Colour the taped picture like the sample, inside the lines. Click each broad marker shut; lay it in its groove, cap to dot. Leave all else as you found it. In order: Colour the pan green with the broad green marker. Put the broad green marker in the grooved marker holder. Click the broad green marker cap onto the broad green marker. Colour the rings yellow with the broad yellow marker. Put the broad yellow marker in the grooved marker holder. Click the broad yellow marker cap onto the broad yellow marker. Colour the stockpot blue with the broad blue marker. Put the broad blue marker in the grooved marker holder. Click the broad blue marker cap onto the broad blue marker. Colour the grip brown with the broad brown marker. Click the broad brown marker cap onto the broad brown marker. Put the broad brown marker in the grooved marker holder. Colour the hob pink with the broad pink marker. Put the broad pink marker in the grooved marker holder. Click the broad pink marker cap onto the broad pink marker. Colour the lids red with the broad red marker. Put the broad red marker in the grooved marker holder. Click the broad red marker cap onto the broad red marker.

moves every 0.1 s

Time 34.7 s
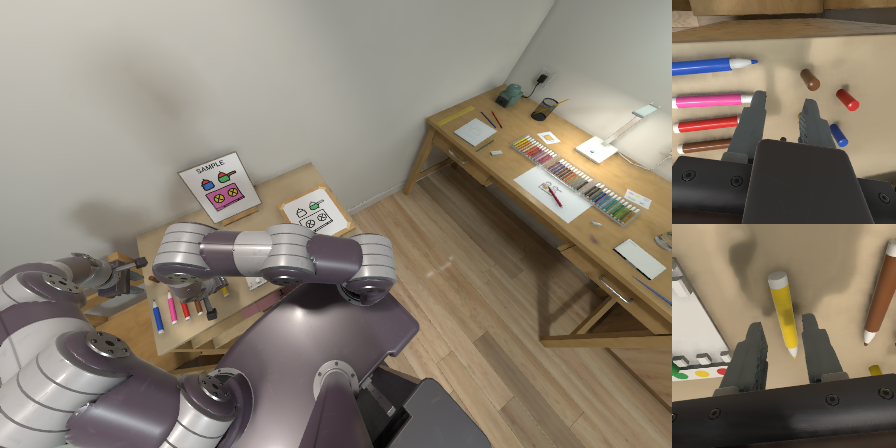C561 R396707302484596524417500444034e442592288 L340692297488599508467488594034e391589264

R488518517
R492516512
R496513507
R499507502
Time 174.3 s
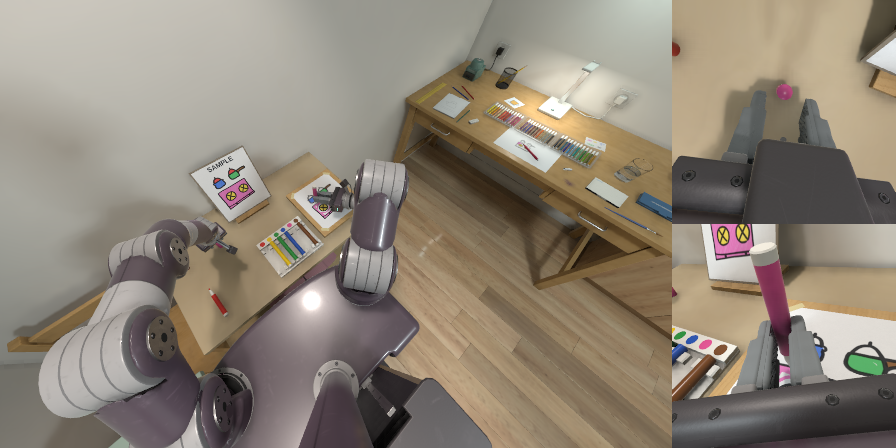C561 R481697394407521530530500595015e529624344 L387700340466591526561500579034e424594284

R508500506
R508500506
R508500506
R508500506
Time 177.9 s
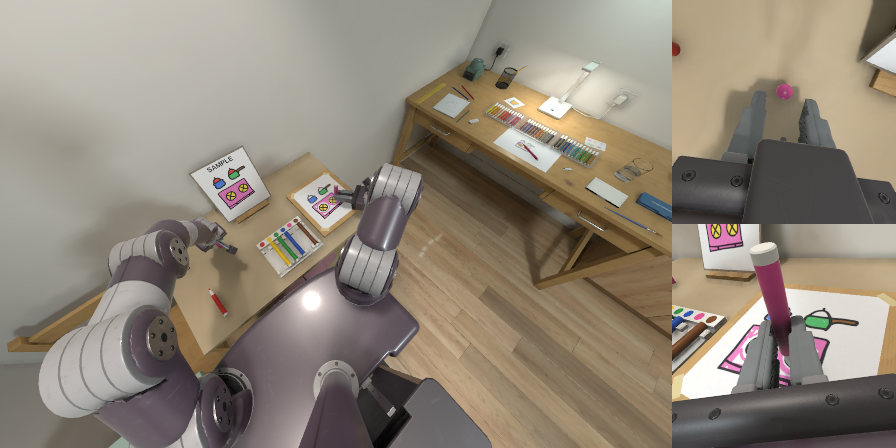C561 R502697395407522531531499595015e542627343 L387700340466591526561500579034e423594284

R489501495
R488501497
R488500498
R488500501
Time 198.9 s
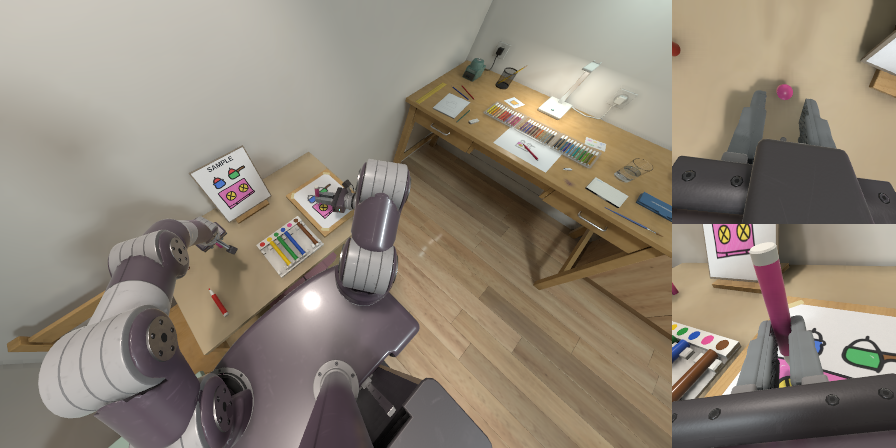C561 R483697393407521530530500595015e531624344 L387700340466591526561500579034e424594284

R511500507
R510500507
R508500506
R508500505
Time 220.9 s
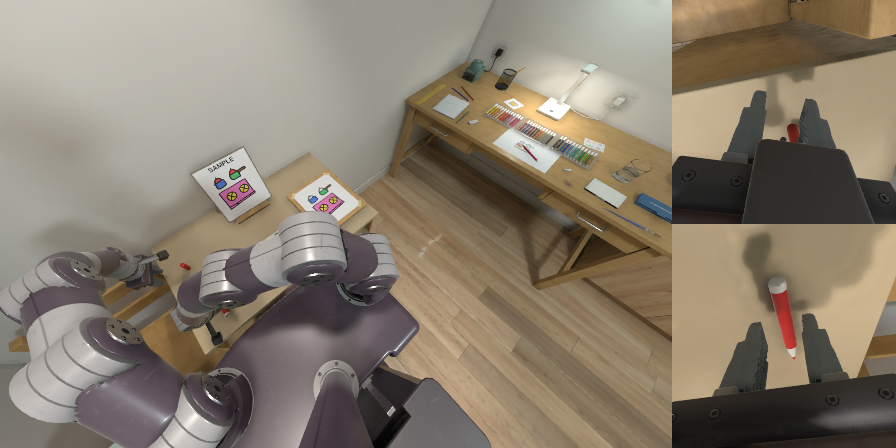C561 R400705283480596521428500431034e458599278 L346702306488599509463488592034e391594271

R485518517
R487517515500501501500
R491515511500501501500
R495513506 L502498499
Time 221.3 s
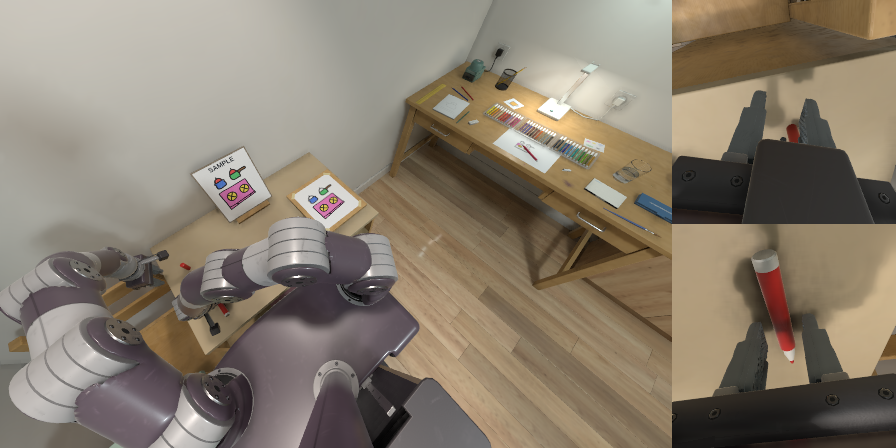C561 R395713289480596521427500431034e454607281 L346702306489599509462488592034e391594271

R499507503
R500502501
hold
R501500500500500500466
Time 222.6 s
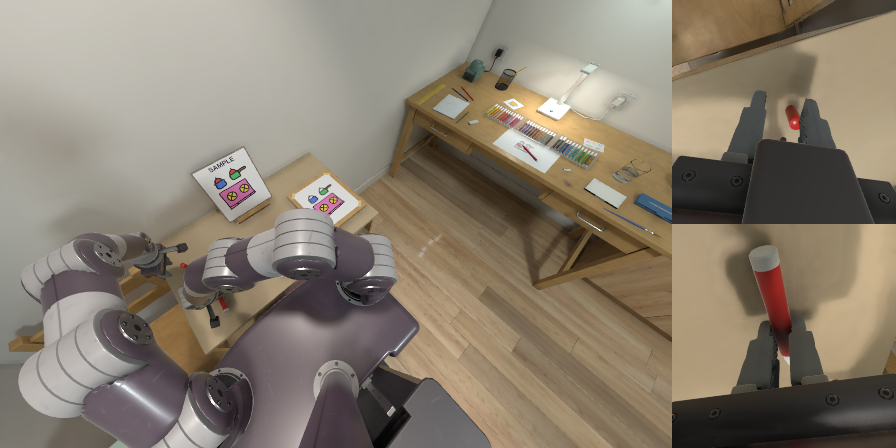C561 R397709294478596519421494440016e456602285 L354699312476597501474492596034e400591278

R527485539488531511500 L528501526490511516500
R527488541487534511500 L522506521492509513500
R527489542487534511500 L512505511496505508500
R527489542488534512500 L505501503499502503500
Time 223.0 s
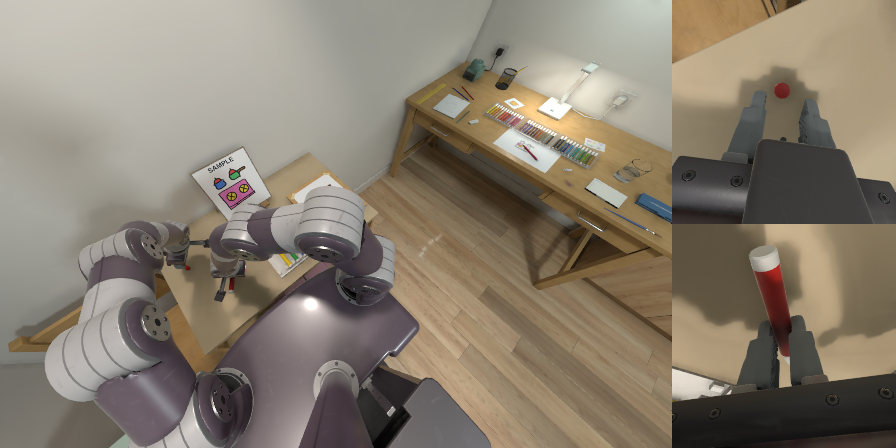C561 R407704311469594513405471486016e466593296 L362701320458591494487501599034e411595285

R527489541489534512500
R527489541490534513500
R526489543491534514500
R526490544492534514500
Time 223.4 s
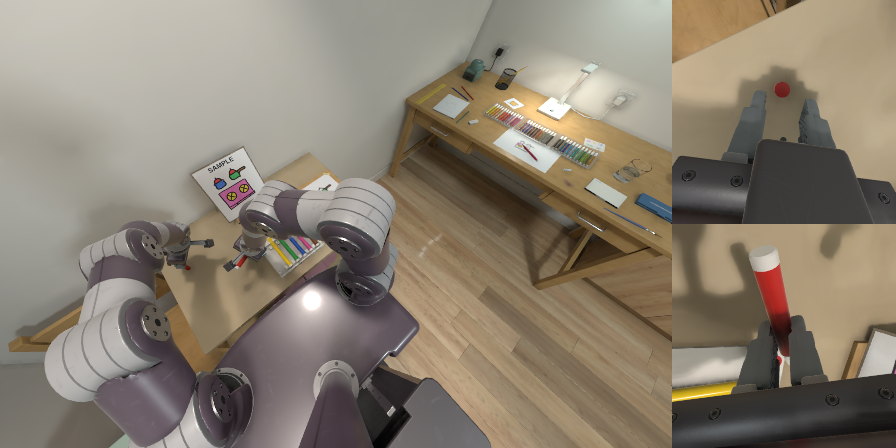C561 R419699330458589516419455539016e477588306 L362701320458591494487500599034e411595285

R526490545493534514500
R526490545494535515500
R525490544496535515500 L500499499
R524491542497535514500
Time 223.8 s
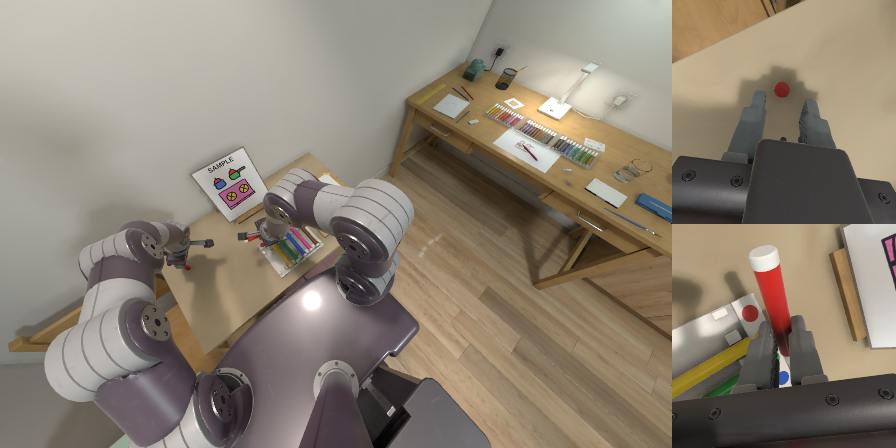C561 R431695351450580533467447578016e485587311 L362701320458591494487500599034e411595285

R524493541498536514500
R523495540499536514500
R522496539500535514500
R522496538502535514500
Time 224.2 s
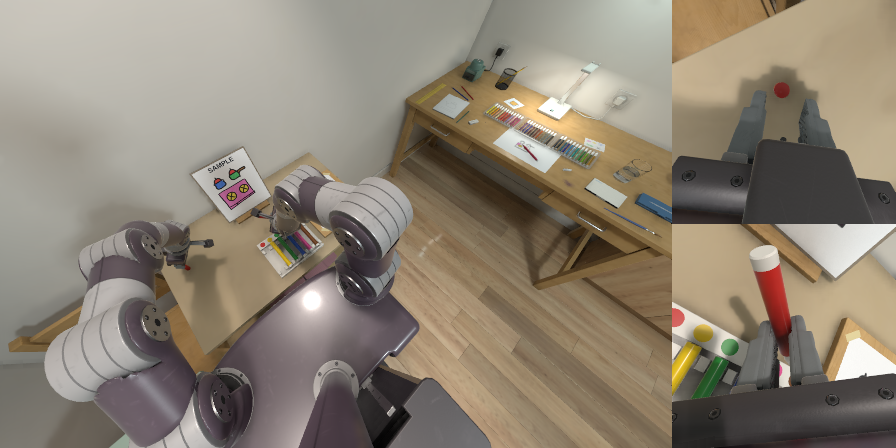C561 R441693368457571556523449583015e488589315 L362701320458591494487500599034e411595285

R522496536504536514500
R522497535505536513500
R522497533507536512500
R522497531509536511500
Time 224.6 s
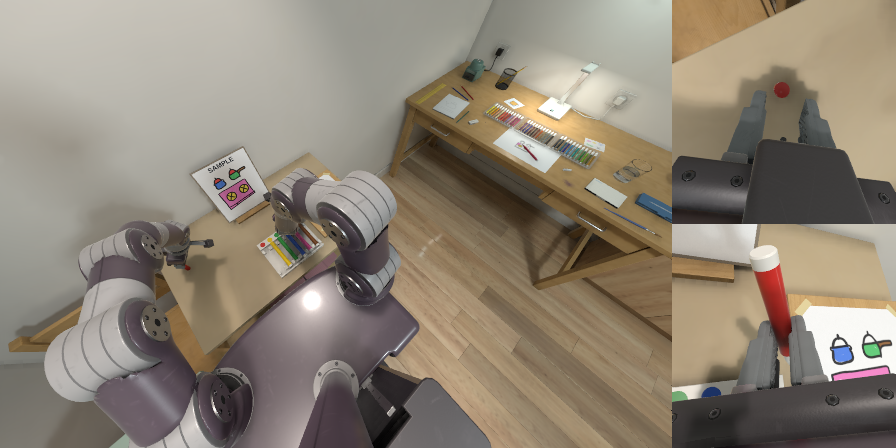C561 R451692383480559578570453553015e485594318 L362701320458591494488500599034e411595285

R522497529511535510500
R522497528512535510500
R523498527513535510500e469520522 Le500502500
R525499527514534510500
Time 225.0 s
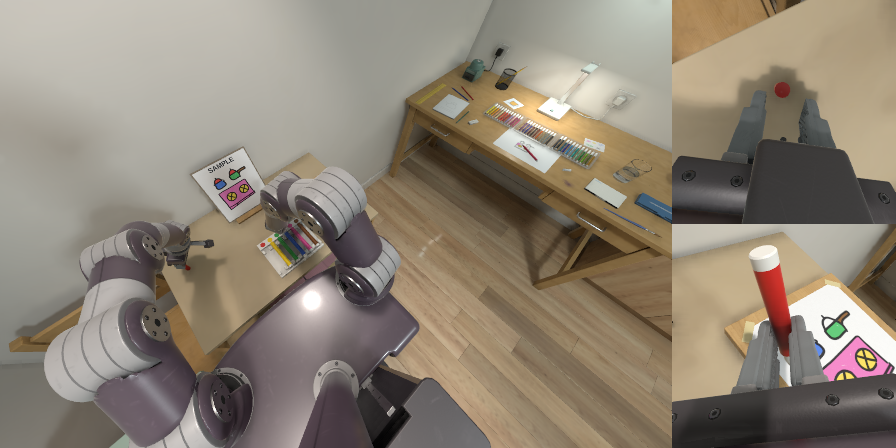C561 R462692396516544588592461502015e476603324 L362701320458591494488500599034e411596285

R527500527514534511500
R529501526514534512500
R531502526514533512500
R531503526514532511500
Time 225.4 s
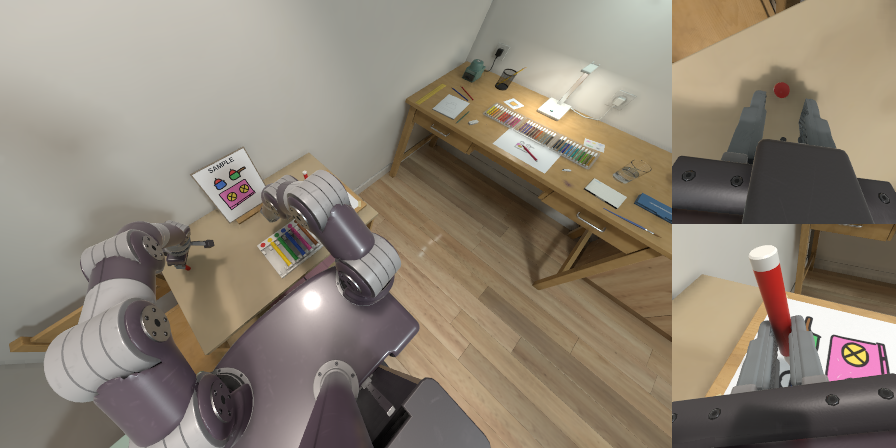C561 R476692408553533578585482450015e473615332 L362701320458591495488500599034e411596284

R529503523514529510500
R525504519512524508500
R514502511508514505500
R504500503
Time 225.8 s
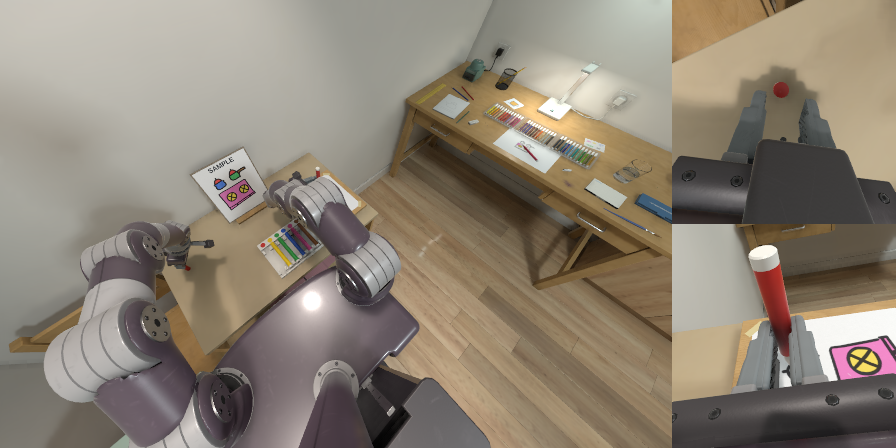C561 R485694414571529564567499426015e474628339 L362701320458591494488500599034e411596284

hold
hold
hold
hold
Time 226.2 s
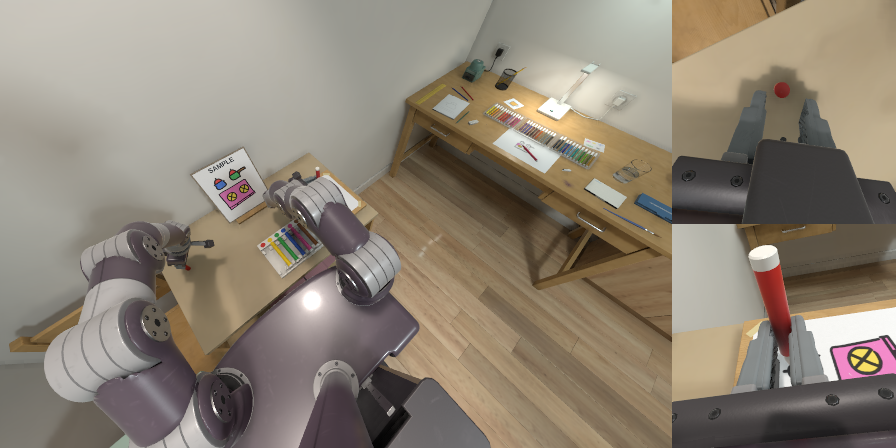C561 R484694415571529565568499426015e474628339 L362701320458591494487500599034e411596284

R499499499
R498499499
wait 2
R501499499
hold
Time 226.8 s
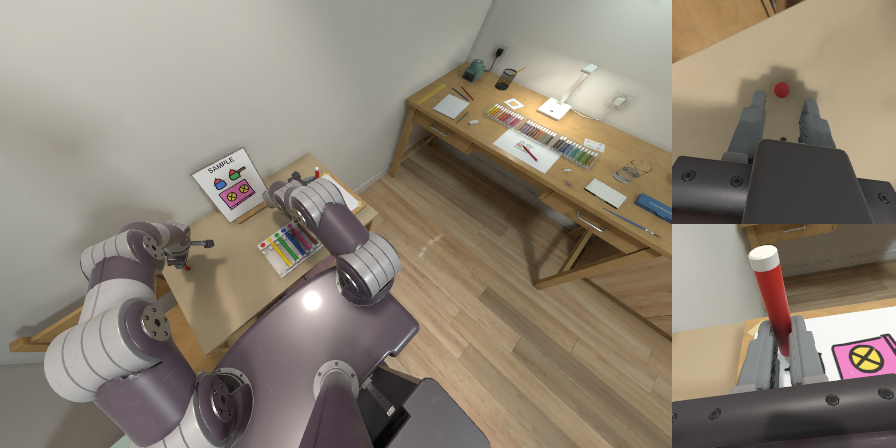C561 R484694415571529565568499426015e474629339 L362701320458591494487500599034e411596284

R503502500
R505508502
R505510503
R503508502
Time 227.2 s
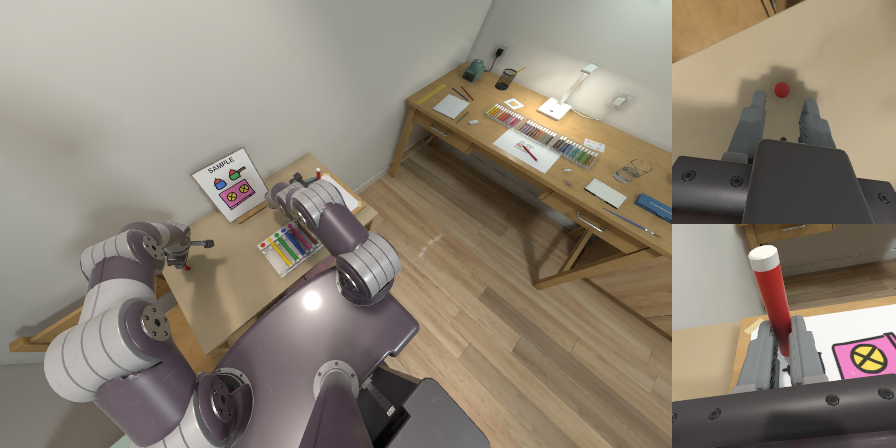C561 R485697416571529564568499426015e475632340 L362701320458591494487500599034e411596284

R501504498
R499501495
R499501493
R500501493
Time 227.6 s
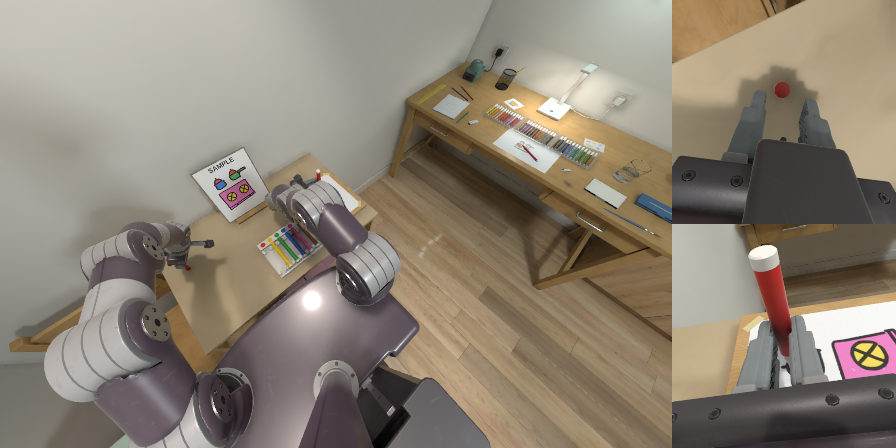C561 R485698415571528565568500426015e475633340 L362701320458591494487500599034e411596284

R502501496
R503501499
R503501500
R503501500
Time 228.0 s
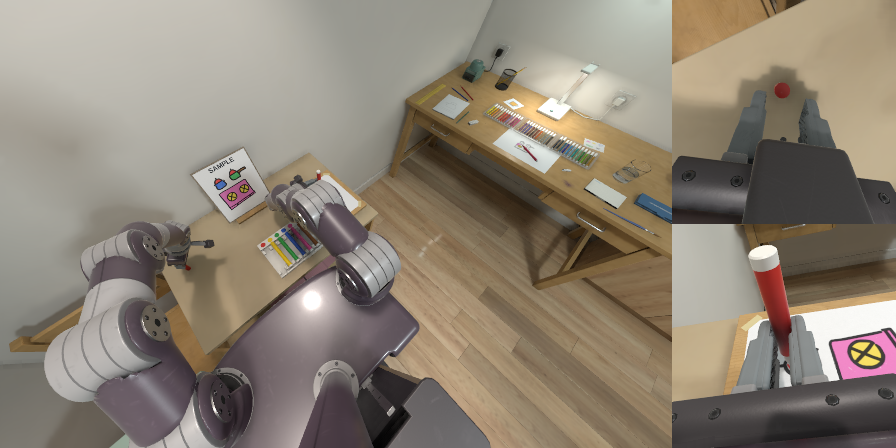C561 R485698415571529565568499426015e475632340 L362701320458591494487500599034e411596285

hold
hold
hold
R505500501
R507500504
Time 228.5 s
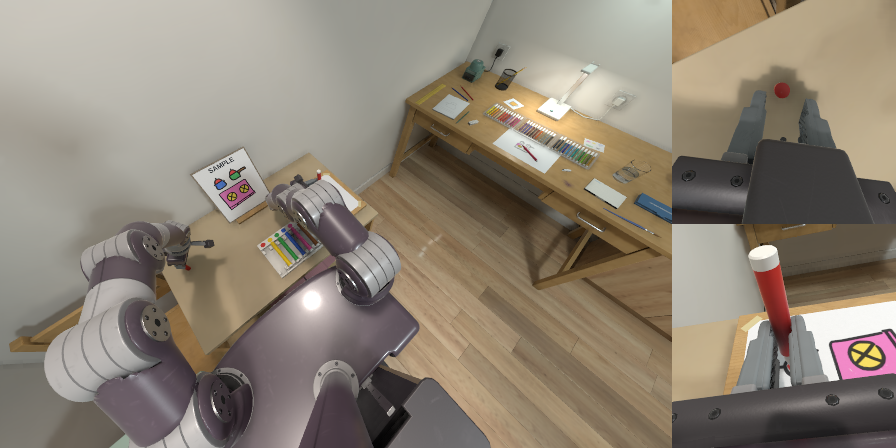C561 R486698415571529565568499426015e475632340 L362701320458591494487500599034e411596285

R505500504
R500500501
R495500498
R492500496
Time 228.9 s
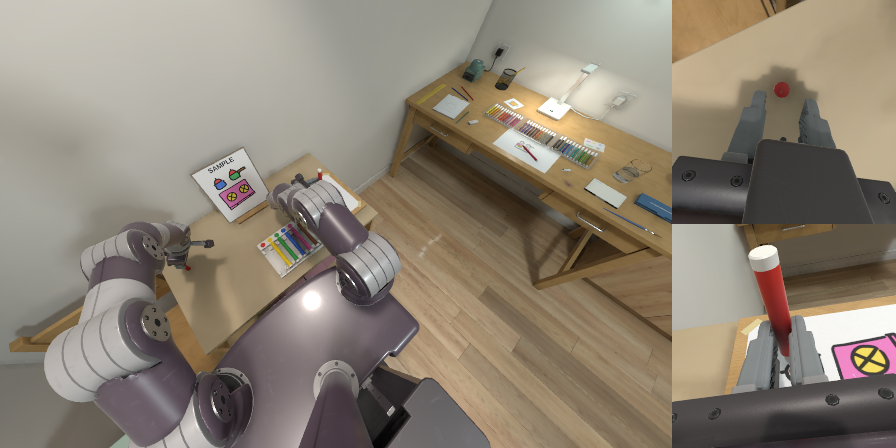C561 R486698416571528565568499426015e475633340 L362701320458591494487500599034e411596284

R494500494
R498500492
R501500490
R502500490
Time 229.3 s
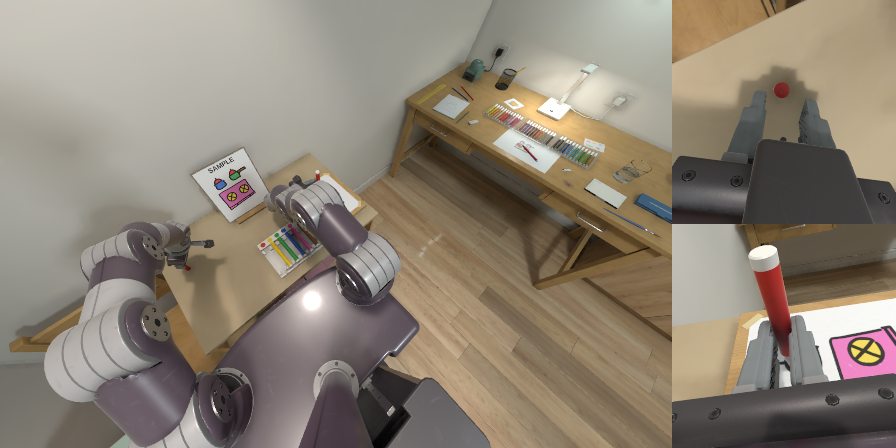C561 R484698414570528565568499427015e474632339 L362701320458591494487500599034e411596284

R502500495
R503500500
R506500504
R508500507
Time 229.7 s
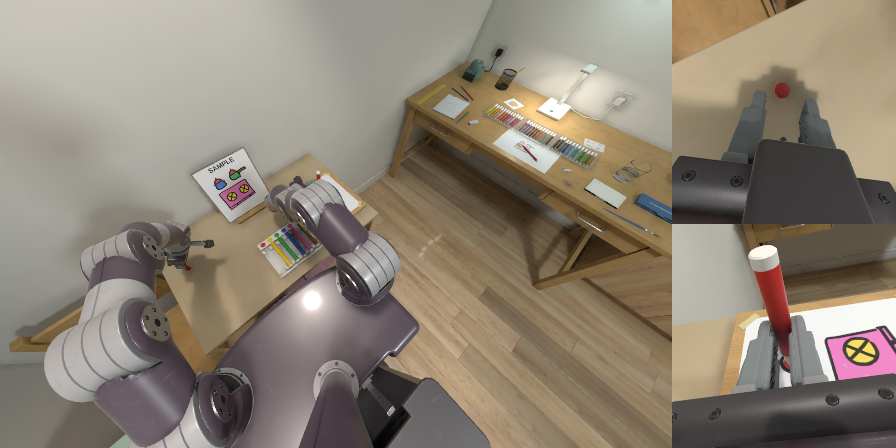C561 R485698413571529565568499426015e475631339 L362701320458591494487500599034e411596284

R509500508
R509500507
R506500504
hold
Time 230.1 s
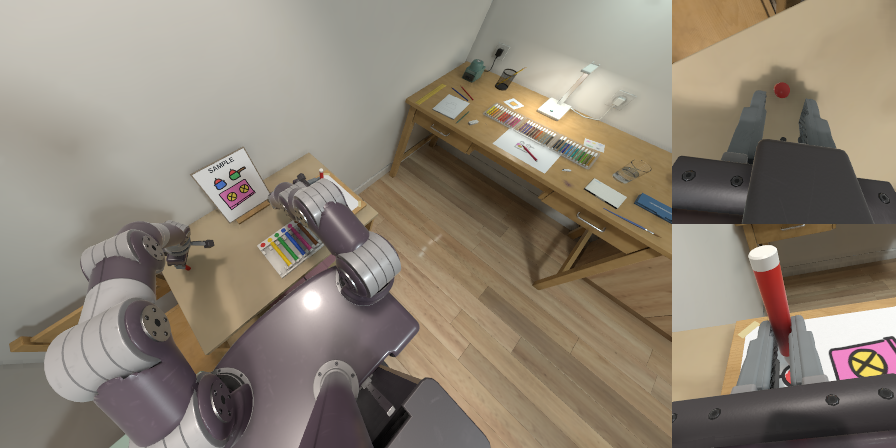C561 R488698416571529565568499426015e477632341 L362701320458591494487500599034e411596284

R497500500
R493500500
R492500499
R492500498
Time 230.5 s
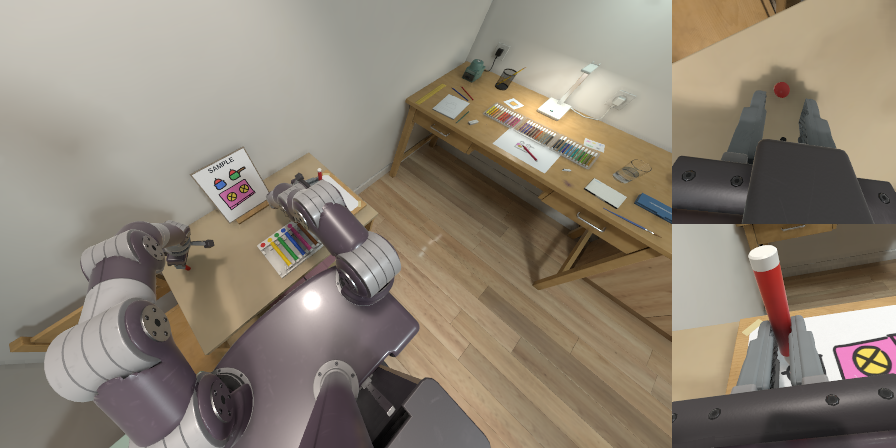C561 R486698417571528565568499426015e475633340 L362701320458591494487500599034e411596284

R495500495
R497500494
R499498495
R500495496
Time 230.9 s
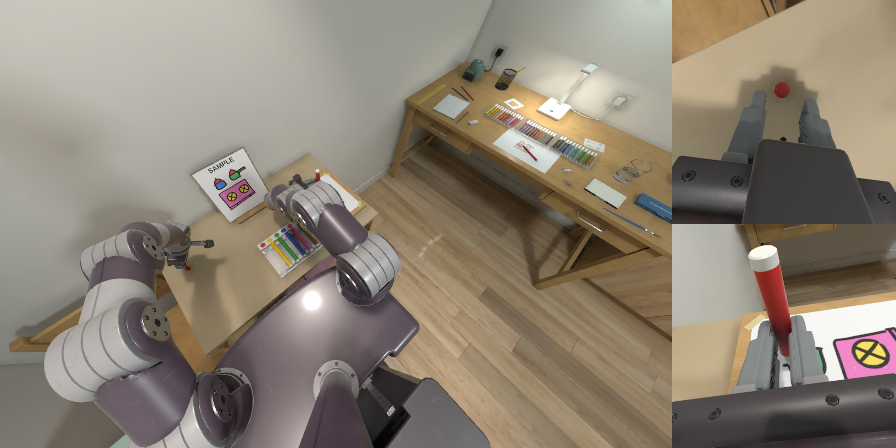C561 R484698415571529565568499426015e475633339 L362701320458591494487500599034e411596284

R498494496
R495495493
R491496488
R488497484
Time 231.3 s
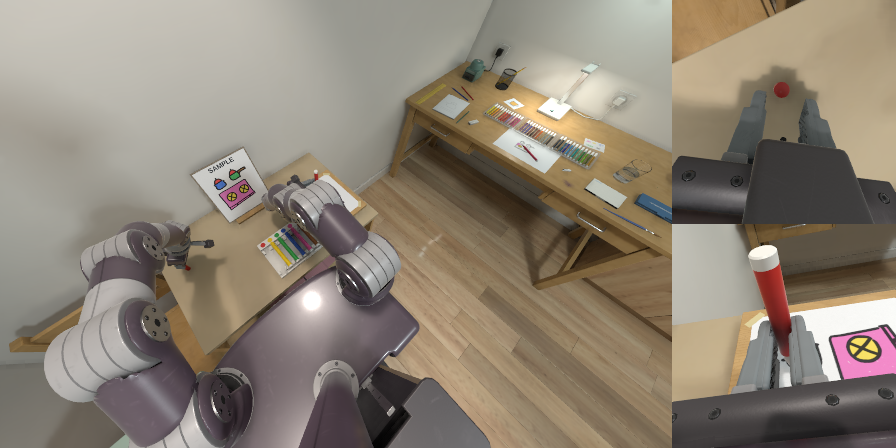C561 R482696412570529565568499427015e473630338 L362701320458591494487500599034e411596284

R487498482
R487499483
R490500487
R494502491
